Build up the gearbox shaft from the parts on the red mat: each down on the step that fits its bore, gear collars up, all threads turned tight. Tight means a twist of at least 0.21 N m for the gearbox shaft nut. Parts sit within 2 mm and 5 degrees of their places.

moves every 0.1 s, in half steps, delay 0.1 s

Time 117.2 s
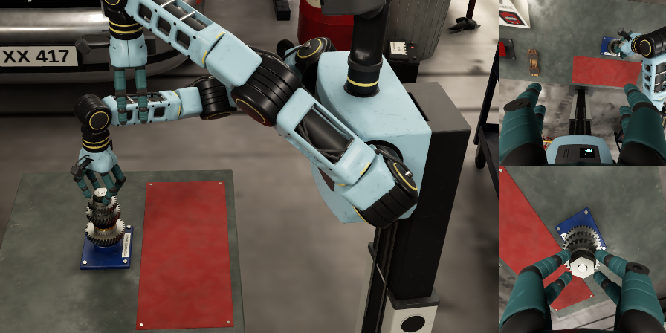C536 R422772598499600500406499533032t518476631i519524631m481524631r481476631e489727634 L452678551500600500485500599112t519566631i519434631m481434631r481566631e514652516

R503498499501362498500
R503498499498360499500
R503498499498360499500
R504498498500360500500
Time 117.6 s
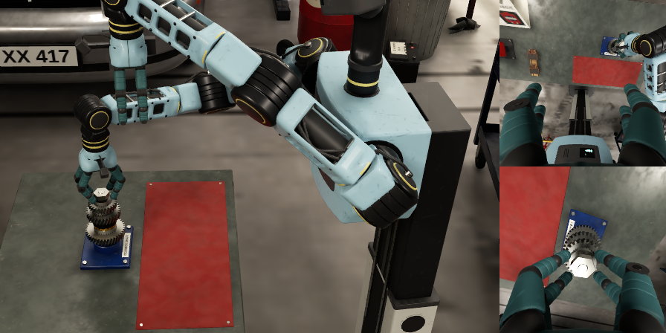C536 R422772598500600500411500455032t518476631i519524631m481524631r481476631e488725636 L452678551500600500485500599112t519566631i519434631m481434631r481566631e514652516

R503498499500362500500
R504498498500362500500
R504498498501362498500
R503498499500362500500
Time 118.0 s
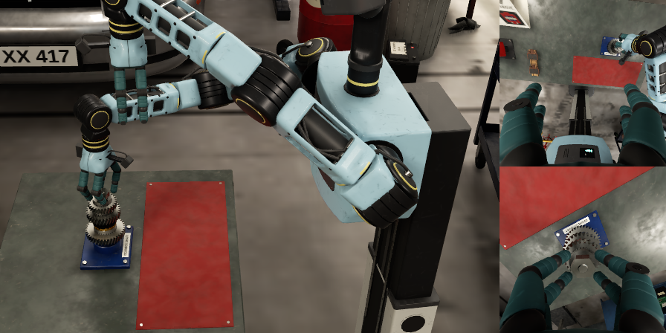C536 R422772598500600500471500404032t518476631i519524631m481524631r481476631e488723638 L452678551500600500485500599112t519566631i519434631m481434631r481566631e514652516

R503496499500362500500e493480505
R503498499500362500500
R504498498502360501500
R504498498502360501500t500502500i500499500m500499500r500501500
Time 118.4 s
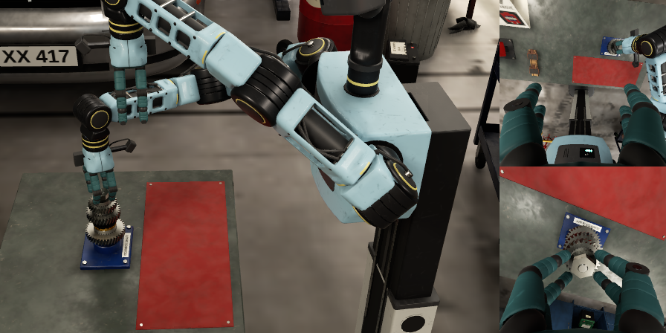C536 R422772598500600500549500413032t518476631i519524631m481524631r481476631e487720639 L452678551500600500485500599112t519566631i519434631m481434631r481566631e514652516

R503498499500360500500t500506498i500492498m500492498r500508498
R503498499500362500500t500501500i500499500m500499500r500501500
R504498500500362500500t500506499i500491498m500491498r500509498
R504498498500378500500t500503501i500497501m500497501r500503501
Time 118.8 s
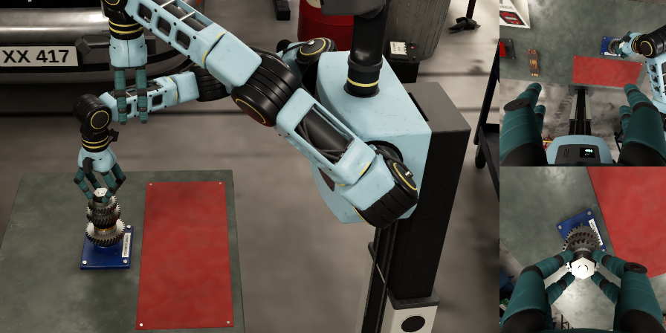C536 R422772599500600500597500475025t518479631i519521630m481520630r481480630e487718640 L452678551500600500485500599112t519566631i519434631m481434631r481566631e514652516

R504498498500414500500
R504498498500454500500t500504500i500498501m500498501r500502501
Rt500505500i500496500m500496500r500504500
Rt500505500i500495500m500495500r500502500
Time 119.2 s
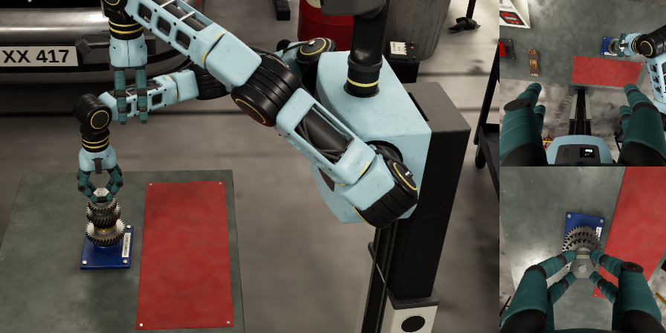C536 R422772598500600500597500522017t518484631i519517631m481517631r481483631e486717640 L452678551500600500485500599112t519566631i519434631m481434631r481566631e514652516

Rt500499500i500498500r500499500
Rt500502499i500497499m500497499r500504499
Rt500507497i500490496m500490496r500512496
R503498499502502501500t500513495i500483493m500484493r500520492
R503498499502536501500
R503498499500580500500t500508497i500488495m500489495r500514494
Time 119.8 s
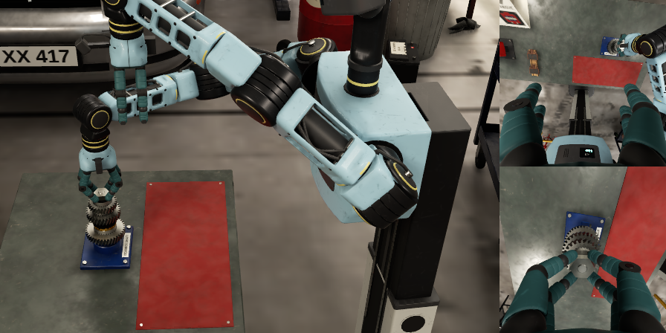C536 R422772598500600500597500523012t519486631i519514631m481514631r481485631e486717640 L452678551500600500485500599112t519566631i519434631m481434631r481566631e514652516

R503498499500616500500m500488495e500502493
R503496499500632500500t500509497i500486494m500486494r500515494
R504496498500636500500t500510496i500484493m500484493r500517493
R504496498500638500500t500512495i500482492m500482492r500519492
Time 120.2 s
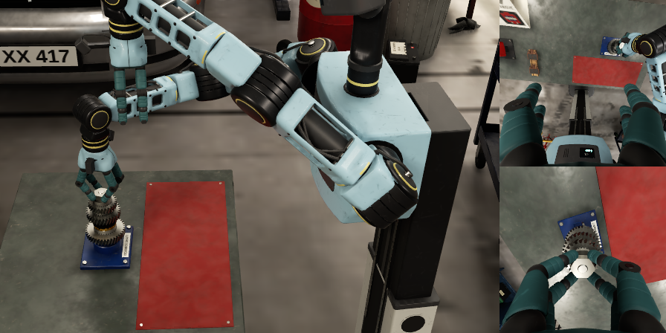C536 R422772598500600500595500469012t519486631i519514631m481514631r481485631e487718640 L452678551500600500485500599112t519566631i519434631m481434631r481566631e514652516

R503496499500640500500t500511495
R503496499502640501500
R503496499502640501500
R504496498502638501500
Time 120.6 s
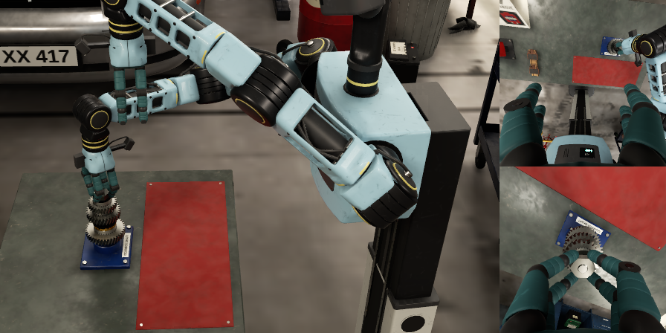C536 R422772598500600500544500410011t519487630i519514631m481514631r481486631e487720639 L452678551500600500485500599112t519566631i519434631m481434631r481566631e514652516

R503496499499638502500
R503496499499638502500
R503496499500640500500e501506489
R503496499500640500500
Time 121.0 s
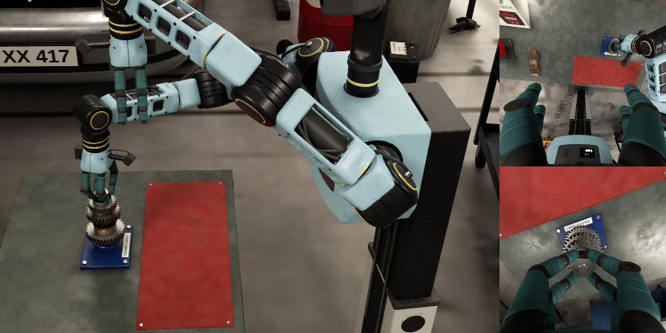C536 R422772598500600500466500406011t519487630i519514631m481514631r481486631e488723638 L452678551500600500485500599112t519566631i519434631m481434631r481566631e514652516

R503496499500640500500
R503496499500638500500
R503496499500638500500
R503496499500638500500
